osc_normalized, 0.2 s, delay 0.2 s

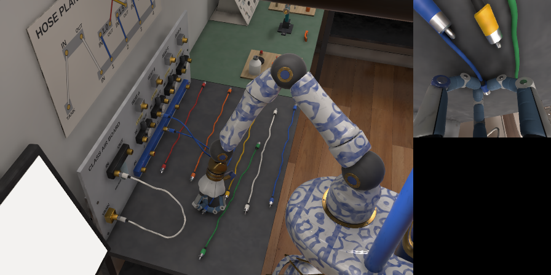R 477 152 801, 7 28 -96, -66 73 17, 8, tips 0 -11 129, 9 11 131, -10 -3 128. Base. Camera 30 853 2029, 37 -58 -72, -85 -52 -1

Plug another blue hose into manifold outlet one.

[0.000, 0.001, 0.076, 0.000, 0.000, 0.000, 1.00, 0.000, 0.000, 0.000, 0.000, 0.000, 0.000, 0.000, 0.000, 0.000, 0.000, 0.000, 0.000]
